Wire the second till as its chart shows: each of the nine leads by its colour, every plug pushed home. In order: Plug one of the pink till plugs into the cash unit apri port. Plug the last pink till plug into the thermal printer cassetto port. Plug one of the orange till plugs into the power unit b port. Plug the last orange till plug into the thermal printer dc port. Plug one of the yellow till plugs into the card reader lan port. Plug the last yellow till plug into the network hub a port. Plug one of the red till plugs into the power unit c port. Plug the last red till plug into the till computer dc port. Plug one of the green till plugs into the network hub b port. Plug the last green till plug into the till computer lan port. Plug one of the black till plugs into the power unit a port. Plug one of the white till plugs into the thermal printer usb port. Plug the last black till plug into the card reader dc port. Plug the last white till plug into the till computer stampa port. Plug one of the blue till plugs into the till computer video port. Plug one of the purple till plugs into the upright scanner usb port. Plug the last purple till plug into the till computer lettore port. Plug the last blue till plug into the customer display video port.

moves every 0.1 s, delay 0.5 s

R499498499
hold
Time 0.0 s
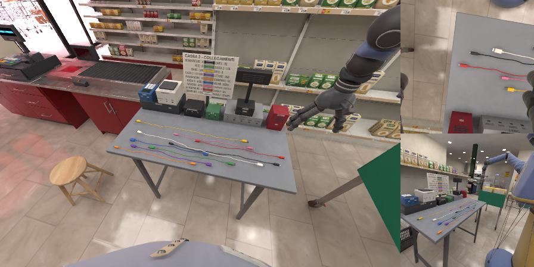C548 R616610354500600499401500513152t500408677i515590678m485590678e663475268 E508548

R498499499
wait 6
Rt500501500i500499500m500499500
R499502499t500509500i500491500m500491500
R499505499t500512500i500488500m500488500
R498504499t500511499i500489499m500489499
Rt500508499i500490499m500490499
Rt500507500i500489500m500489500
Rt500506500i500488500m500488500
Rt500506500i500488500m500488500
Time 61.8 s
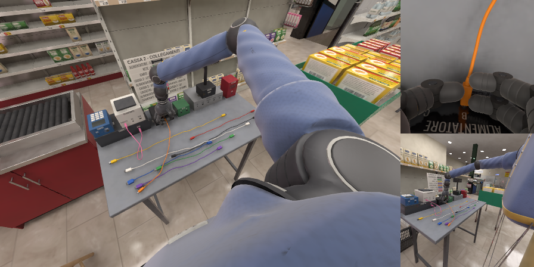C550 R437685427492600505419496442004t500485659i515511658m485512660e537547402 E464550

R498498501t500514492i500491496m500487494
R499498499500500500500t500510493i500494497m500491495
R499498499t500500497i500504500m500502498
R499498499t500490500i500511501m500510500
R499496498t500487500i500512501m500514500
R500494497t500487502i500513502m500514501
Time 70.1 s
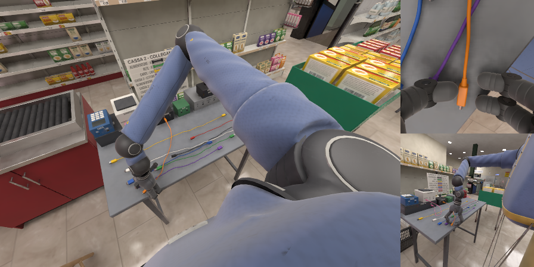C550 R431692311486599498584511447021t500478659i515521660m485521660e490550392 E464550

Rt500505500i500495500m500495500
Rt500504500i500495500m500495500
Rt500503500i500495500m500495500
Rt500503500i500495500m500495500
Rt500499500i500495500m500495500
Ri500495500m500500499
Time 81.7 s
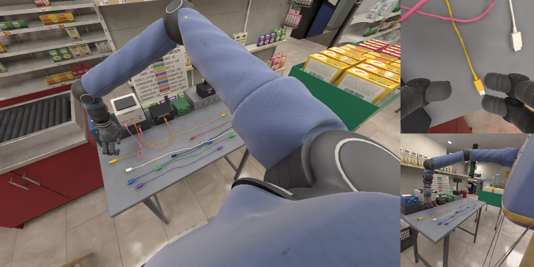C550 R380672358492600495520496402036t500470659i515529660m485529660e480534386 E464550

hold
hold
hold
R499506497500498500500t500504500i500496500m500496500e496504498
R500515496501495500500t500505500i500495500m500495500e492510496
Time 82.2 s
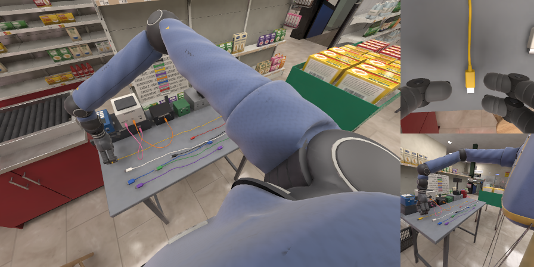C550 R374682354493600495543499410036t500470659i515529660m485529660e471539381 E464550

R500520496501494500500i500495500m500495500e493513497
R500520497500495500500t500503500i500496500m500496500e495514498
R500517497t500498500i500499500m500500501e495513498
R501512498t500501498i500497499m500498499
R500505499t500502500i500499500m500499500
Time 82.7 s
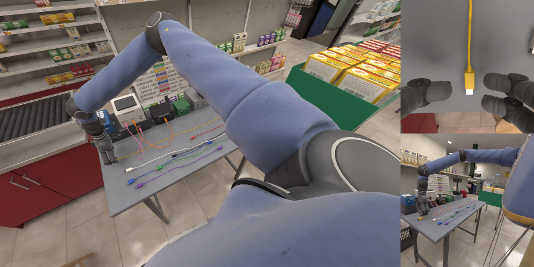C550 R374685353493600495546499411031t500473659i515526660m485526660e469540381 E464550

Rt500503499i500498499m500497499
Rt500501501i500500501m500499501
hold
hold
R500500499
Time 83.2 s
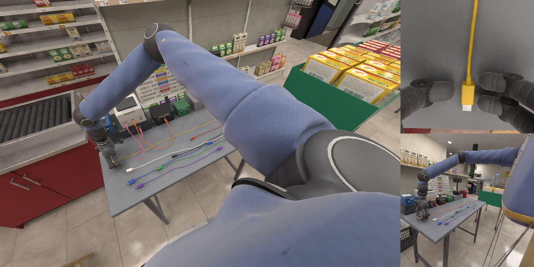C550 R374695352493600495550499413025t500475658i515522660m485523660e467546379 E464550

Ri500501500
Rm500500499
hold
R500500499
hold
Rt500504500i500497501m500496501
R501500499t500505500i500496501
Rt500505500i500496501m500495500
Rt500504500i500496501m500494500
Rt500503500i500496501m500494500
Rt500498500i500496501m500500499
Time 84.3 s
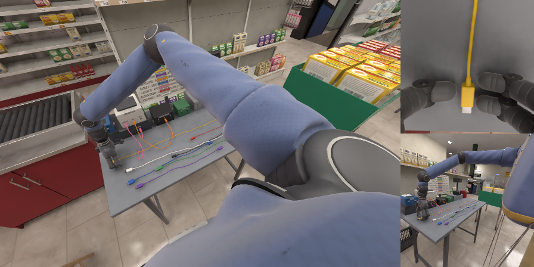C550 R374695353493600495550499413022t500477659i515522659m485521660e467546380 E464550

R500500499i500496500m500501499
Ri500495500
hold
Ri500496501
Rt500504499i500499500m500498499
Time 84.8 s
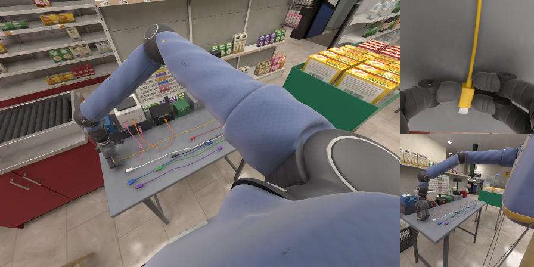C550 R374695353493600495550499413011t500482659i515515660m485516661e467546380 E464550

Rt500509496i500497498m500494497
Rt500514493i500492495m500489495
Rt500514493i500491495m500488495
hold
Rt500513493i500490495
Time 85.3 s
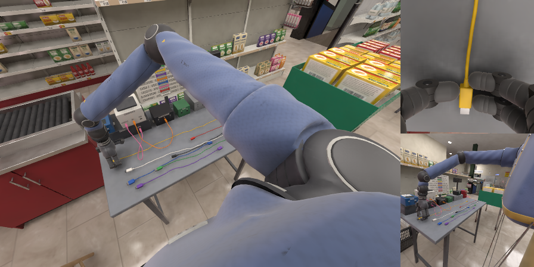C550 R374695353493600495550499413011t500480659i515510660m485517660e467546380 E464550

hold
hold
R500492498
R500484499501501500500
R500477499500507500500
R501474499500514500500
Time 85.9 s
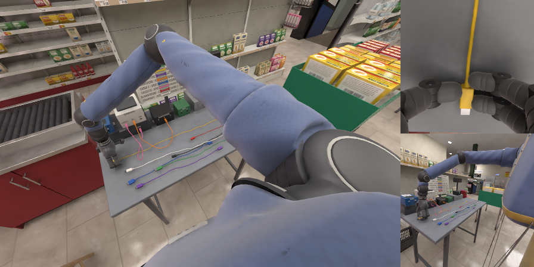C550 R374695353493600495550499413007t500483658i515510659m485516660e467546380 E464550

R501473499500522500500
R502475500499528499500e508496504
R503475500499530499500
R503474500499530499500
R504474502499530499500
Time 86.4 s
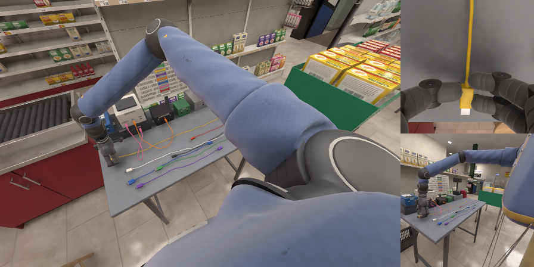C550 R375686353492600496540499409007t500483658i515510659m485516660e470542381 E464550

R505476503499530499500
R503478506499530500500e508497504
R500480511499530500500
R496486516499530499500
R493492519499530499500
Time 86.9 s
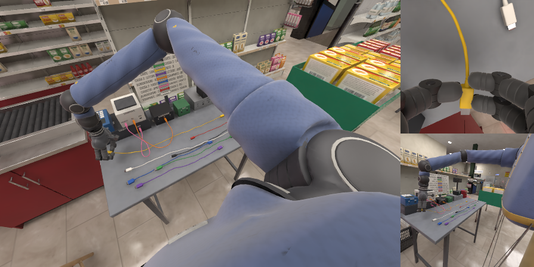C550 R376672354492600499487498401007t500483658i515510659m485516660e477538385 E464550

R490497520500529500500
R489499520500528500500e494511498
R488502521500521500500e491509496
R487503521500512501500e490507495
R488503519e492506496
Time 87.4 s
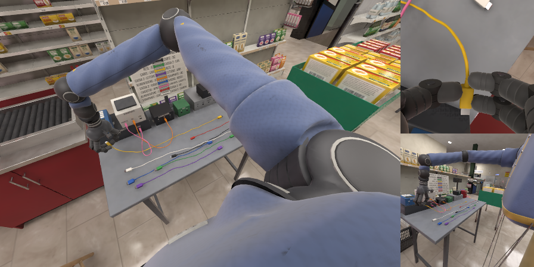C550 R375664361493600501435496424007t500483658i515510659m485516660e480539386 E464550

R491501515501501500500e492505496
R495500508
hold
hold
hold
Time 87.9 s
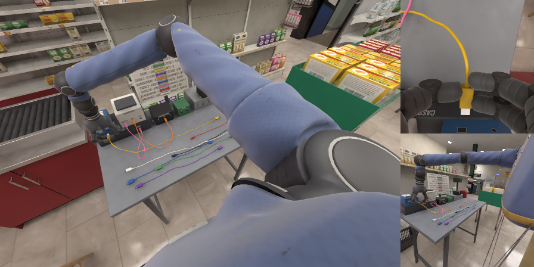C550 R369665373493600503415495448007t500483658i515510659m485516660e476542385 E464550

hold
hold
R499500501
R498502504
R497502505499500501500
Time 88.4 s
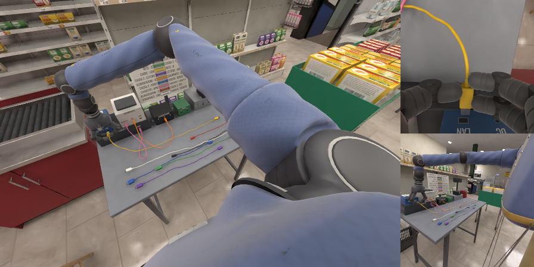C550 R368665375493600504414496448007t500483658i515510659m485516660e475543384 E464550

R497500504
R497499504
R497499504
R497499504
R497498503
hold
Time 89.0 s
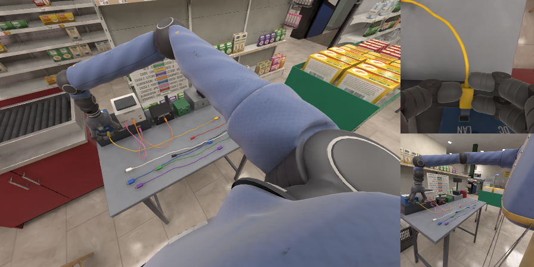C550 R367666378492600503415495448007t500483658i515510659m485516660e475544384 E464550

R499498500
hold
hold
R498499503
R496498506
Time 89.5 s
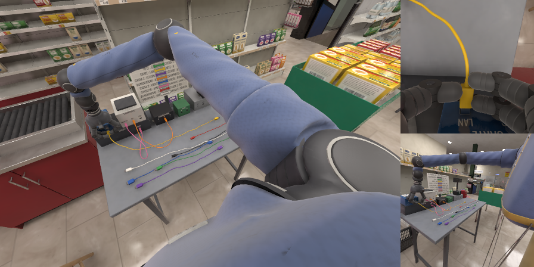C550 R365666380492600502415495448007t500483658i515510659m485516660e474544384 E464550

R495498508
R494498509
hold
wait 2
R498499502500500500500m500488494
R500499499t500508495i500497497m500494496
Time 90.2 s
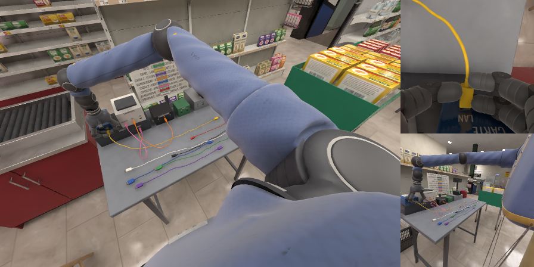C550 R364666382492600502415495448007t500483658i515510659m485515660e473545383 E464550

Rt500496499i500509500m500505499
R500498499t500488501i500511500m500511499
R500496498t500486502i500518501m500513500
R500494497i500513501m500513501
R501488495t500496501i500508501m500511501
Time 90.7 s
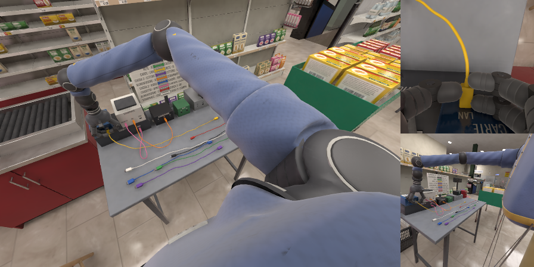C550 R363667383492600503415494447007t500483658i515510659m485515660e473545384 E464550

R504483492m500507501
R508478485t500501499m500501501e507487503
R512477478m500497500e509487504
R517480468500502500500m500496500e511490505
R524488461500505500500e515495507
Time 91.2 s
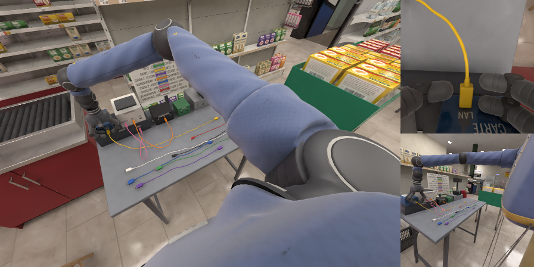C550 R364665382492600503415494448036t500469660i515527659m485528660e474543383 E464550

R534496460500509499500e519499509
R544502465499512499500e522490509
R553505476499514499500e530490512
R560505488500515499500e540498516
R563506498499516499500e546505517
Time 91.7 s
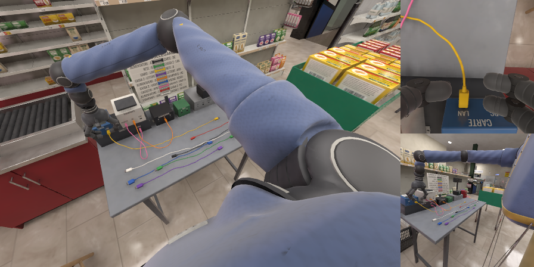C550 R371656371491600503414494450037t500470659i515528660m485530660e481537387 E464550

R563507505499516499500e550504516
R560507516500515499500
R556506525500515498500
R553506532500516498500e555506511
R552507533500515499500e555505508
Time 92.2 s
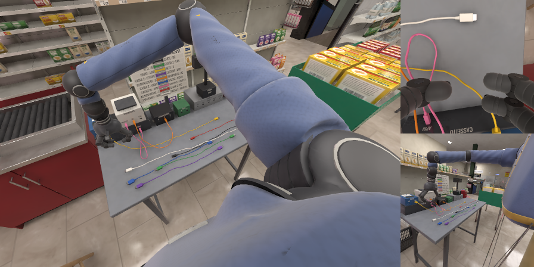C550 R398658359492600506404494472036t500470659i515528660m485529660e500534394 E464550

R551506534500515499500e556507506
R551506534500515499500e554507503
R551506535500515499500e552505500
R552506535500515499500e551506498
R551505535500516499500e550507496
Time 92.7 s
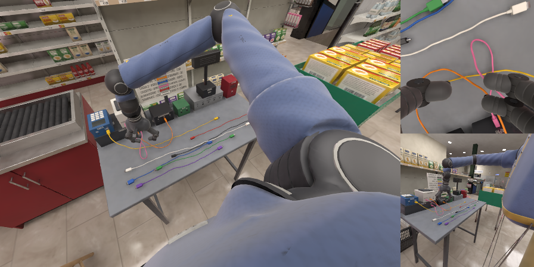C550 R428661371495600508400495500036t500470659i515528660m485529660e529536401 E464550

R551506534501515499500e550507495
R552506534501515499500e547508493
R552505534500515499500e546506491
R552507534500515499500e543508490
R551505535501515499500e541507489
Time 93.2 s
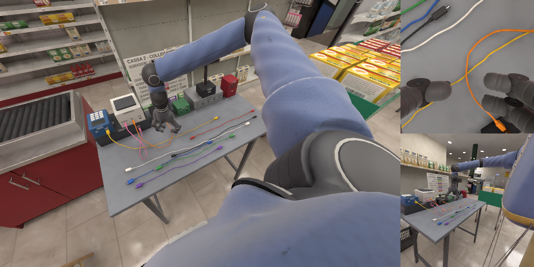C550 R456665390498600508404496529036t500470659i515528660m485529660e558539400 E464550

R551505535501515499500e540506488
R551506533500515499500e536508488
R551504534500515499500e532506488
R550506533501515499500e530507488
R545506530501514499500e523508490
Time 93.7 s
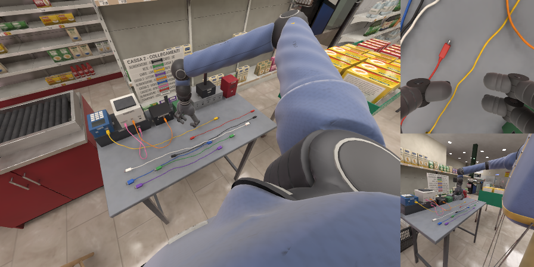C550 R483670410502600507416498554036t500470659i515528660m485529660e583542396 E464550

R539506526501512499500
R532510521501510499500
R525512516501508499500
R516514510501505499500
R507514504501503500500
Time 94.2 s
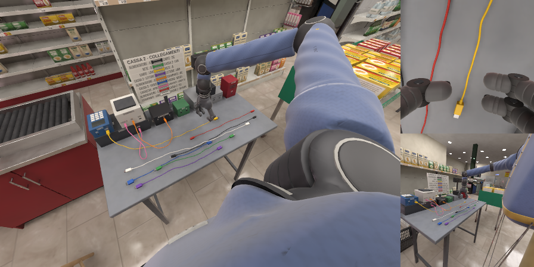C550 R510673429505600506435499576036t500470659i515528660m485529660e600545389 E464550

R502508500
hold
R500498498500500500500
hold
hold
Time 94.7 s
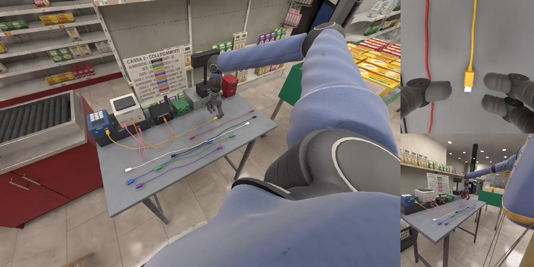C550 R524680439507600505447499585036t500470659i515528660m485529660e604548387 E464550

R499507500t500503500i500496500m500496500
R498515501500501500500t500504500i500495500m500495500
R498519501t500504500m500495500
R499519500500501500500t500503500i500496500m500496500
R500516499t500503500i500498500
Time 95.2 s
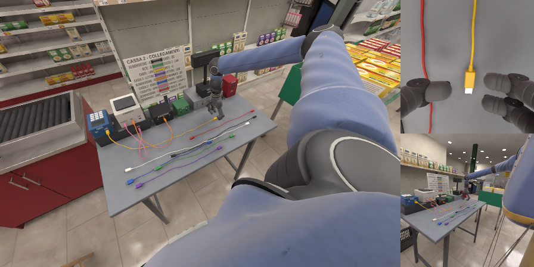C550 R524682439507600505447499585036t500470659i515528660m485529660e604549387 E464550

R499511499t500499500i500499500
R500505498501500500500t500503498i500496499m500496499
Rt500500499i500499500m500499499
Rt500503499i500498500m500497499
Rt500500501i500502502m500501501
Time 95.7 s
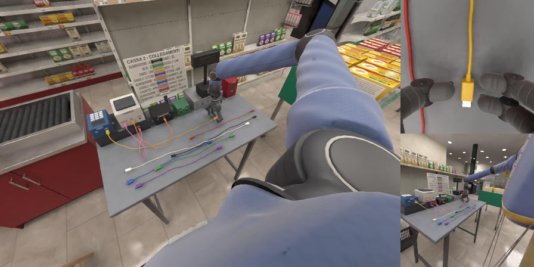C550 R524692440507600505449500586025t500475659i515522660m485523660e600553389 E464550

Rt500503501i500498502m500497501
Rt500504501i500497502m500496501
Rt500505500i500496501m500495500
Rt500504500i500496501m500495500
Rt500504500i500496501m500495500
Rt500498500i500496501m500500499
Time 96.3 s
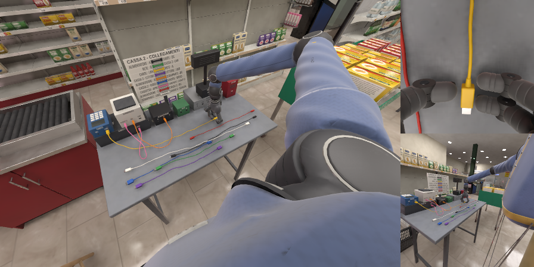C550 R524693440507600505449499586021t500477658i515520659m485521660e600554389 E464550

Ri500496501
Ri500495500m500501499
Ri500495500
Ri500499500
Rt500506498i500498499m500496499
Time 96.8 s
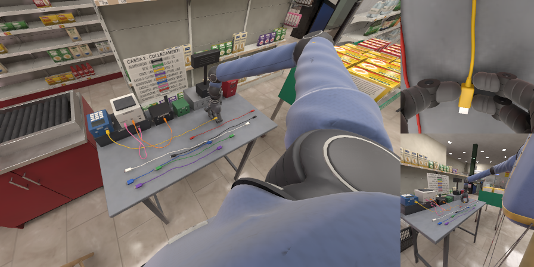C550 R524693440507600505449499586011t500482659i515514660m485515661e600554389 E464550

Rt500512495i500494497m500492497
Rt500515493i500491495m500489495
Rt500514493i500490495m500489495
hold
hold
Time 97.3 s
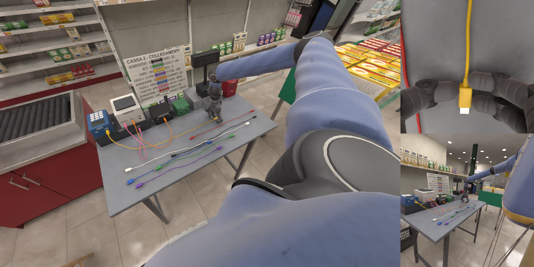C550 R524693440507600505449499586011t500479658i515510659m485516660e600554389 E464550

R499491499
R498483498500499500500
R495475496500494500500
R491471492500487500500
R481472487501478500500e499488500
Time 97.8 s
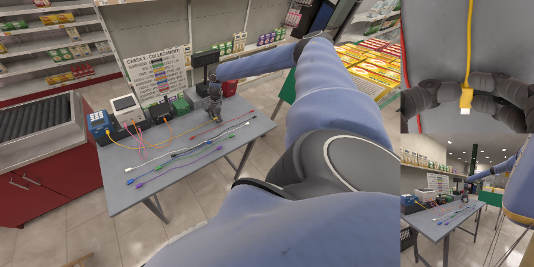C550 R524693440507600505449499586007t500483658i515510659m485515660e600554389 E464550

R472477482501472500500e494488503
R465485479500470500500e487493506
R463493478499469500500e485496507
R462498477500469501500e484498507
R463497478500469501500
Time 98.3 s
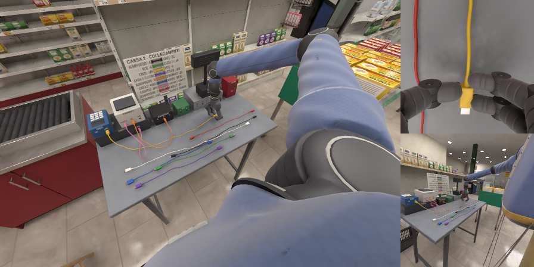C550 R521683438506600507437498578007t500483658i515510659m485515660e603549388 E464550

R462498478500469501500
R461500480499469501500
R460502489499469501500e473500510
R460504499499470501500e468498511
R463506512499470501500
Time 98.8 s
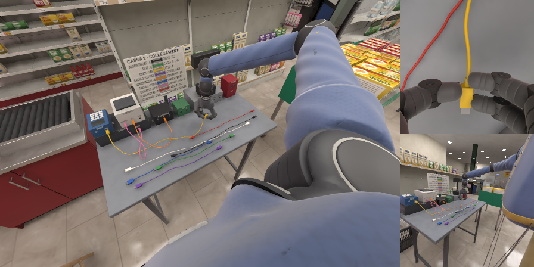C550 R502678427500600509405497531007t500483658i515510659m485515660e595545391 E464550

R468508522500471502500
R476509526500479502500
R482506525500488501500
R487504521501495501500e480502504
R491502515
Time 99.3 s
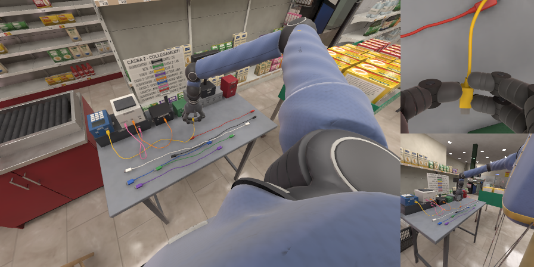C550 R481682422494600506404496474007t500483658i515510659m485515660e578547397 E464550

R495500508501500500500
R498498502
hold
hold
R497498503
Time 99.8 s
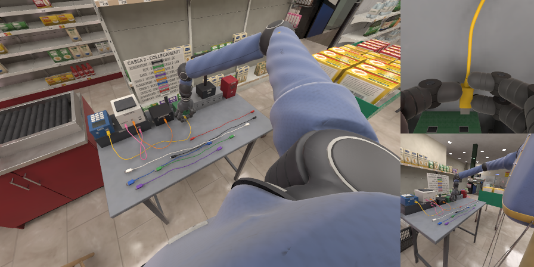C550 R470685435491600503415494448007t500483658i515510659m485515660e567547399 E464550

R493498508
R493498509
R495498506
R496498504
R497498503
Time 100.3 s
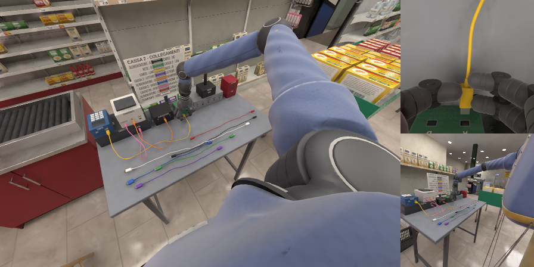C550 R469685437491600504415494448007t500483658i515510659m485515660e566547400 E464550

R498498502
Rt500514492i500489495m500488494
hold
hold
R499498501
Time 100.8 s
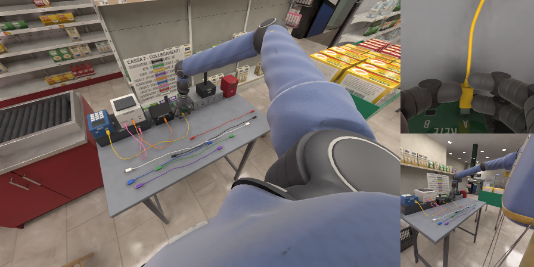C550 R466685441491600503415494448007t500483658i515510659m485515660e562547400 E464550

R498498502
R498497502
hold
hold
R498498502
R496498505
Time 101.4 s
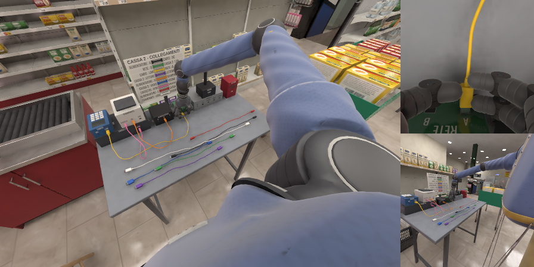C550 R466685442491600503415494448007t500483658i515509659m485516660e561548400 E464550

R495497507
R494497508
R495498506
hold
hold
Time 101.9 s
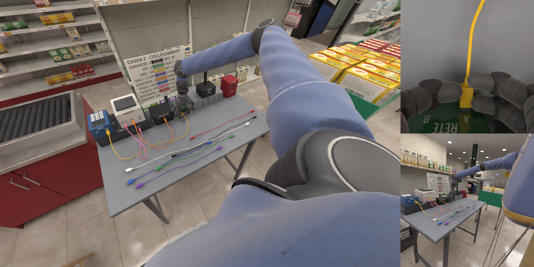C550 R465685443491600503415494448007t500483658i515509660m485516660e560548401 E464550

R498498501t500512493i500491495m500489495
R500498499t500503497i500502498m500498497
R500498498t500493500i500510500m500507500
Rt500489501i500511500m500511500
R499496498t500488502i500516502m500511501
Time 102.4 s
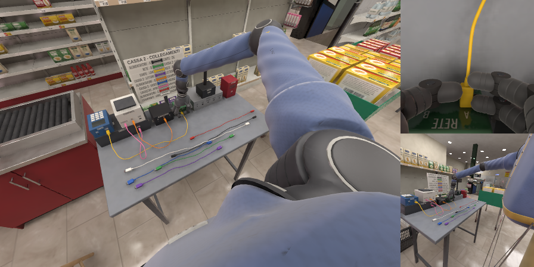C550 R464685445491600504415494448007t500483658i515509659m485516660e559548401 E464550

R500493497t500493501i500510501m500511501
R501488495t500498500
R504483492t500501499m500505500e506491499
R508479486m500499500
R511477480500499500500m500497500
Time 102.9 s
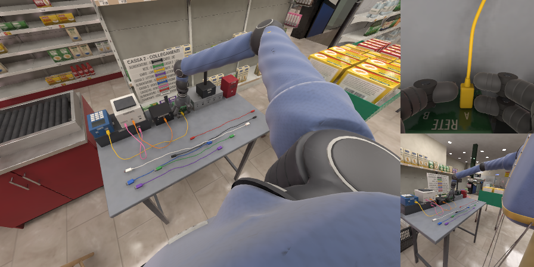C550 R465685443491600504415494448026t500473659i515521659m485523660e561548400 E464550

R515479473500496500500
R517482469500492499500m500498500
R517488469500483499500
R514493472500473499500e517491495
R513497474500469499500
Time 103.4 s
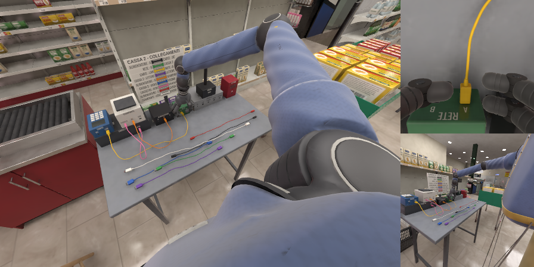C550 R468677438491600504415494448033t500472658i515527660m485529660e568543399 E464550

R512497474500468499500
R513499473500468499500
R512501473500469499500
R511502472501469499500e513508497
R510503472501469500500e513509497
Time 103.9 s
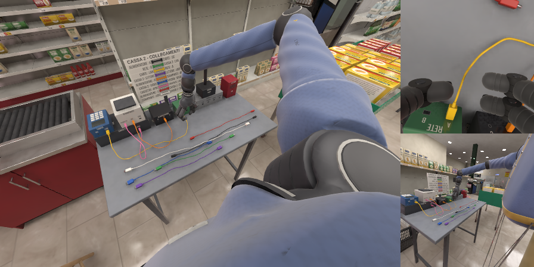C550 R476671423490600502440496420032t500472658i515527660m485527660e579537396 E464550

R510505472500469500500e511506497
R509506473500469500500e509507497
R509510475501469500500e511517497
R507512479501470500500e507516499
R506516484500478500500
